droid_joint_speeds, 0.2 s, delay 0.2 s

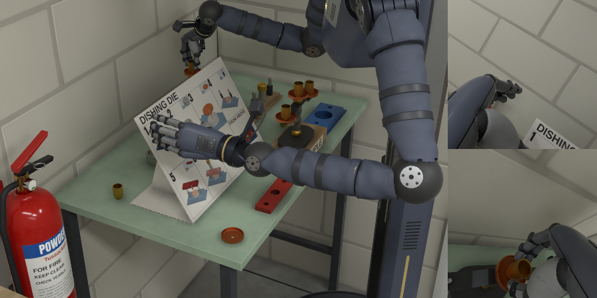R joints -1 24 13 106 -6 -88 53, 442 -488 174, 0 -1 -100, 45 -89 0, 28, tips 16 26 124, 23 67 124, 6 69 126, -10 40 60, -22 40 54. L joints -9 42 -23 113 19 7 82, 476 133 303, 36 -91 -18, -90 -29 -32, 96, tips 15 12 123, 21 -106 124, 4 -106 125, -13 -107 122, -28 -104 102. Torso joints 943. Base. Camera 447 1399 989, -4 -86 -51, -100 6 -2

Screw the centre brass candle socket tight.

[-0.45, 0.75, 0.08, -0.27, 1.81, 1.01, -1.78, 0.71, 0.000, 0.000, 0.000, 0.001, 0.007, -0.001, 0.000, 0.000, 0.000, 0.000, 0.000, 0.005, 0.000, 0.000, 0.000, 0.00, 0.00, 0.00, 0.00, 0.00, 0.00, 0.00, 0.00, 0.000, 0.000, 0.000, 0.000, 0.000, 0.000, 0.000, 0.000, 0.000, 0.000, 0.000, 0.000, 0.000, 0.000, 0.000, 0.000, 0.000, 0.000, 0.00]
